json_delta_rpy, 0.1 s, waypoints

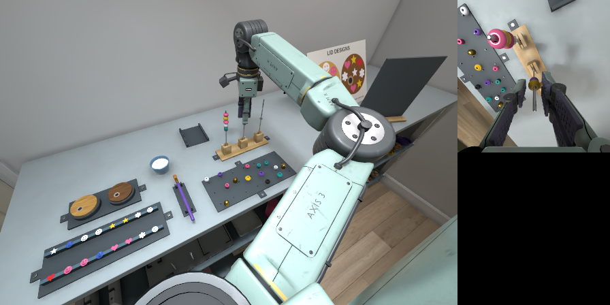R 695 -346 149, 0 0 -100, 90 -44 1, 25. Base. Head -28 45. Camera 228 -38 524, 63 -33 -71, -46 -89 0

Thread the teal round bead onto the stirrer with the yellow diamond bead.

{"arm": {"position": {"x": -7.7, "y": -11.7, "z": 18.7}, "rotation": {"roll": 0.1, "pitch": 0.4, "yaw": -0.5}}, "base": {"forward": -0.1, "left": -0.4, "turn_left": 0.0}, "head": {"pan": 0.6, "tilt": -0.1}}
